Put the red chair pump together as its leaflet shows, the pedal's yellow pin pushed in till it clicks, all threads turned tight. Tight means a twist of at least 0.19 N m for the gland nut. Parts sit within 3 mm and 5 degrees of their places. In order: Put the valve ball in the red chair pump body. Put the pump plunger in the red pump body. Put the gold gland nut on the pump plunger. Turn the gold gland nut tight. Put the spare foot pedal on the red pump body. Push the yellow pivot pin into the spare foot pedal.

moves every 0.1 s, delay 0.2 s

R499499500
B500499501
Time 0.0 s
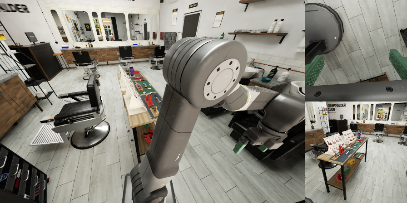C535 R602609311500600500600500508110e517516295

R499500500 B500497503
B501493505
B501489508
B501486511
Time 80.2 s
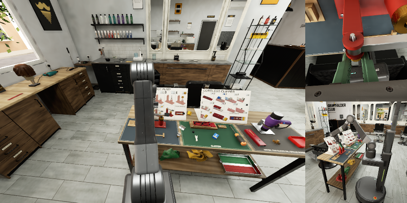C535 R494647401496587450600500491017e487540356

hold
R500499499
R500497497
R500495495
R500491491501500500500
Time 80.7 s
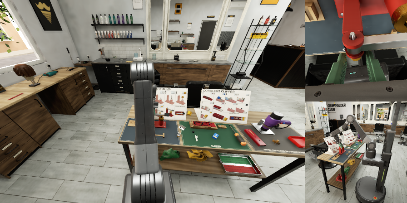C535 R494646401496586450600500491032e487540356

R500487487503500500538
R501484484509500500500
R502482482516500499500
R504478480522500498500
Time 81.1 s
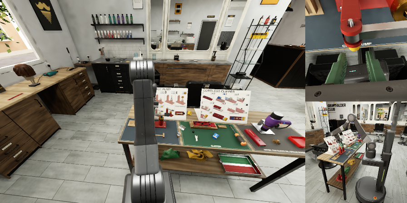C535 R494642396496588453600500491032e487533347

R505476480527500497500
R505476481528500497500
R505477483526500498500
R505483487520500498500
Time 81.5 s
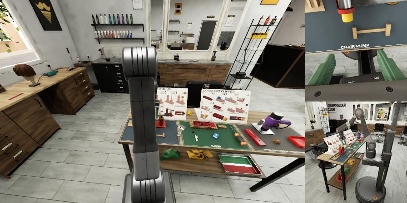C535 R496633389499599487600500491070e489518318

R503489491513500499500
R501495497
R500498499501500500500
hold
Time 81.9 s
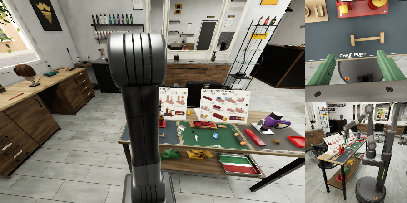C535 R497626384501599514600500491070e491514301

hold
R500500500
hold
R500501501
hold
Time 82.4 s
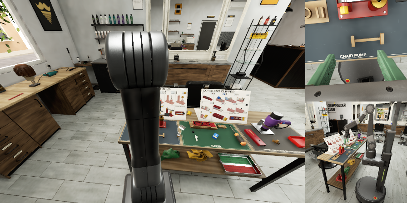C535 R497626384501599514600500491070e491514301

hold
hold
hold
hold
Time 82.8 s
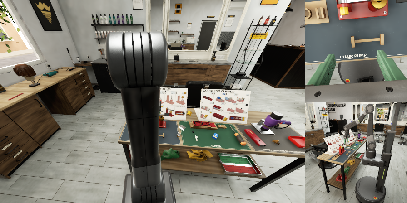C535 R497626384501599514600500491070e491514302

hold
hold
hold
hold
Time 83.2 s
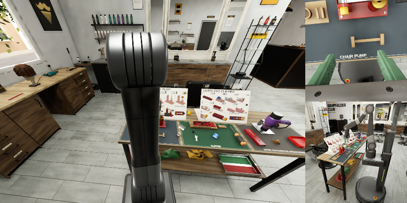C535 R497626384501599514600500491070e491514302

hold
hold
hold
hold
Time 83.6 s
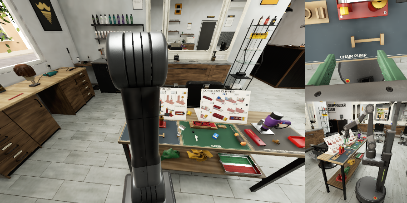C535 R497626384501599514600500491070e491514302

done
